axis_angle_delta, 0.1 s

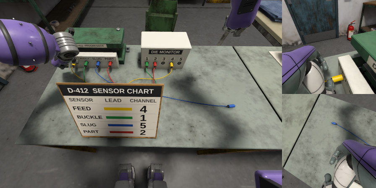R 571 -324 295, 77 -32 -56, -62 -14 -77, 16, tips 17 25 106, 17 68 108, 6 43 74, -10 40 66. L 591 378 69, 43 1 -90, 7 -100 3, 15, tips 17 -26 106, 17 -68 107, 6 -43 73, -10 -41 66. Base. Head 0 59. Camera 150 0 488, 51 0 -86, 0 -100 0

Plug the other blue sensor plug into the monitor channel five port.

right position: -3.6 -1.1 -3.3; rotation: -0.14 0.99 -0.07 7.1; gripper: 1.6; thumb: 0.0 0.0 0.0; index: 0.0 0.0 0.0; middle: 0.0 0.0 0.0; ring: 0.0 0.0 0.0
left position: -1.7 -0.2 2.0; rotation: -0.56 -0.13 0.82 8.0; gripper: 1.6; thumb: 0.0 0.1 0.0; index: 0.0 -0.1 0.0; middle: 0.0 0.0 0.0; ring: 0.0 0.0 0.1
base: 0.0 0.0 0.0
